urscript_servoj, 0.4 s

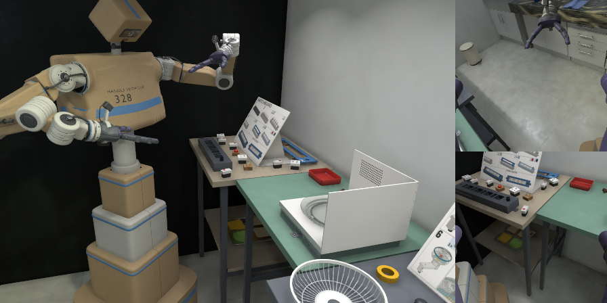R joints 18 69 -6 110 -55 41 147, 364 -249 1159, 20 94 -28, 97 -23 -6, 126, tips 0 -74 146, 0 74 147. L joints 73 39 -17 106 -82 27 160, 380 114 1339, 7 -95 -31, -98 -2 -18, 126, tips 0 75 146, 0 -74 147. Torso joints 592. Base. Camera 1089 -960 1454, -47 82 -34, 87 50 1
servoj([0.3086, 1.2123, -0.1128, 1.9279, -0.9529, 0.7101, 2.5708]) # right
rq_move(0) # right
set_thumb([0.000, -0.074, 0.146]) # right
set_index([0.000, 0.074, 0.147]) # right
servoj([1.2657, 0.6812, -0.2996, 1.8518, -1.4333, 0.4722, 2.7965]) # left
rq_move(0) # left
set_thumb([0.000, 0.075, 0.146]) # left
set_index([0.000, -0.074, 0.147]) # left
set_torso([0.592])
set_base([0.000, 0.000, 0.0000])

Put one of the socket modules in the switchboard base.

servoj([0.3114, 1.2121, -0.1139, 1.9276, -0.9541, 0.7100, 2.5718]) # right
servoj([1.2178, 0.7588, -0.4077, 1.7582, -1.3503, 0.5995, 2.6446]) # left
rq_move(36) # left
set_thumb([0.000, 0.062, 0.146]) # left
set_index([0.000, -0.062, 0.147]) # left
